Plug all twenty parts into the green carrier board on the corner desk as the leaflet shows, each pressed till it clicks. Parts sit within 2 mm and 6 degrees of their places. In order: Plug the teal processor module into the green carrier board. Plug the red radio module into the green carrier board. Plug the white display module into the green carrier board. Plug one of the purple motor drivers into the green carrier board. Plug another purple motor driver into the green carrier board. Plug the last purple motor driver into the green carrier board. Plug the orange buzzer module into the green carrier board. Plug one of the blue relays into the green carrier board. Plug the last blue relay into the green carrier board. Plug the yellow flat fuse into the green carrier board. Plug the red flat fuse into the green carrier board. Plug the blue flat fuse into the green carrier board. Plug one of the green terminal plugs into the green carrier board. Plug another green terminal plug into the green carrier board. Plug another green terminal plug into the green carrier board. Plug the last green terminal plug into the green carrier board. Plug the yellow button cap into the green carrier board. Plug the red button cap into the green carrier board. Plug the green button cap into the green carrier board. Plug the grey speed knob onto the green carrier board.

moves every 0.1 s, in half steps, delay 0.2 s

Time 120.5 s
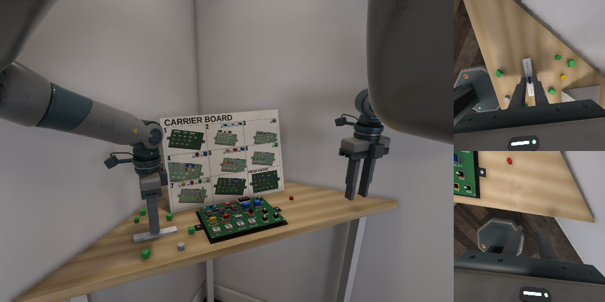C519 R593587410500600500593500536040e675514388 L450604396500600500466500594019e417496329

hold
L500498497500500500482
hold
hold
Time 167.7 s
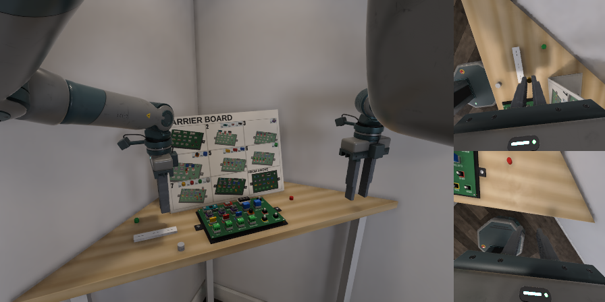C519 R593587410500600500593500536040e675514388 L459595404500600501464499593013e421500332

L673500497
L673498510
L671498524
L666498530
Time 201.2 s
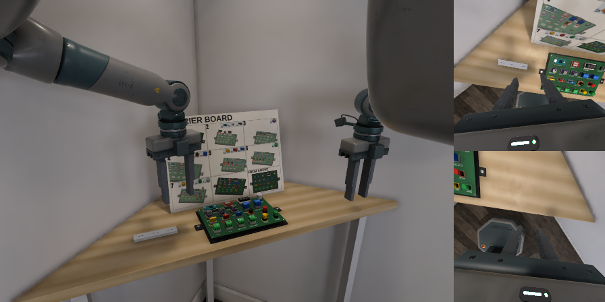C519 R593588410500600500593500536040e675515388 L465581397500600500579500561061e417482337

L371498415500528500500
L384498422498526501500
L401498435498524501500
L427498453498518501500
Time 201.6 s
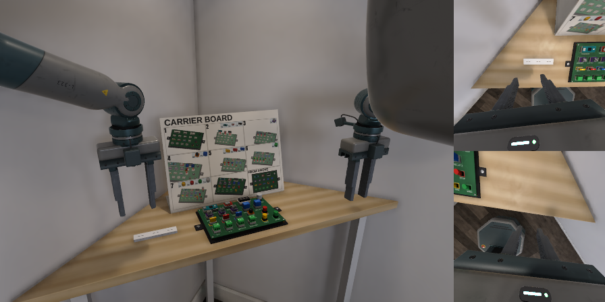C519 R593587410500600500593500536040e675515388 L443581383500600501589499546061e405479317

L450498467500512500500
L474498482
hold
L499498496498502501500
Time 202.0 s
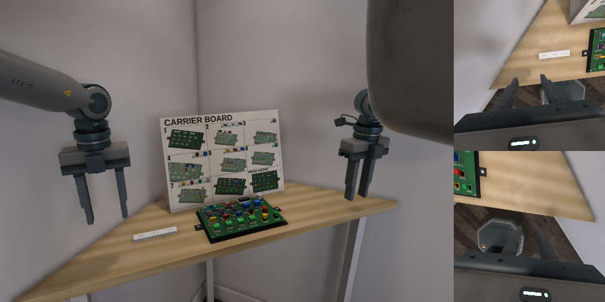C519 R592587410500600500593500536040e675515388 L430581375500600501593499537061e401476305

Le502496509
hold
hold
L502498499
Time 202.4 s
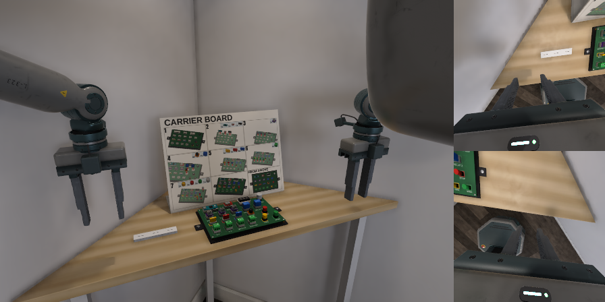C519 R592588410500600500593500536040e674515388 L430581374500600500593500536061e400476303

hold
hold
hold
hold
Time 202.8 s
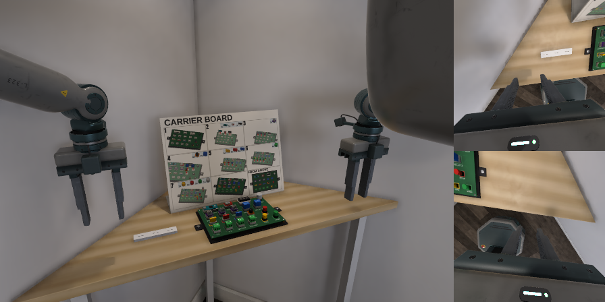C519 R592587410500600500593500536040e674515388 L430581374500600500593500536061e400475304

hold
hold
hold
hold
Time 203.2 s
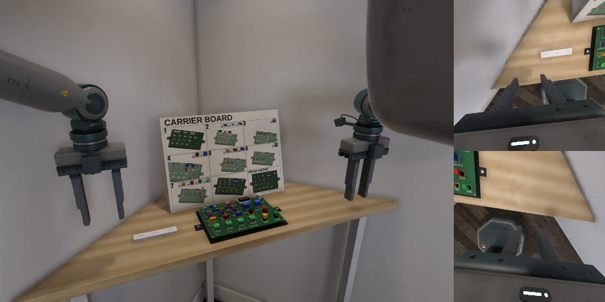C519 R592587410500600500593500536040e674515388 L430581374500600500593500536061e400475304

done
